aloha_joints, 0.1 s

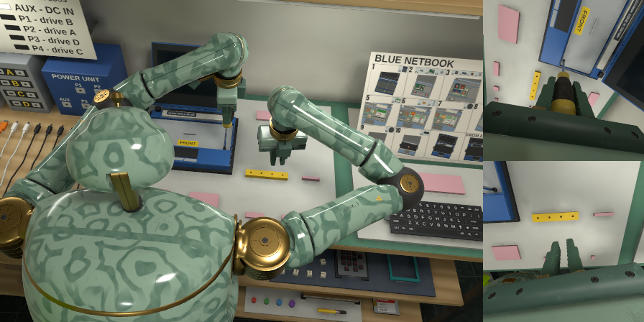R joints 113 66 -78 130 147 -126 100, 411 -271 973, 5 1 -100, 17 -99 0, 13. L joints 113 -19 -69 51 139 -141 -139, 512 -130 1018, 1 1 -100, 100 10 1, 29. Torso joints 205. Base. Camera -251 -205 1842, 60 2 -80, 8 -100 3
[1.968, -0.328, -1.199, 0.893, 2.421, -2.466, -2.432, 0.26, 1.976, 1.158, -1.370, 2.267, 2.566, -2.194, 1.740, 0.12, 0.205, 0.000, 0.000, 0.000]

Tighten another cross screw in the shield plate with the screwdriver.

[1.966, -0.324, -1.199, 0.894, 2.411, -2.452, -2.417, 0.00, 1.976, 1.158, -1.370, 2.266, 2.566, -2.194, 1.739, 0.12, 0.205, 0.000, 0.000, 0.000]
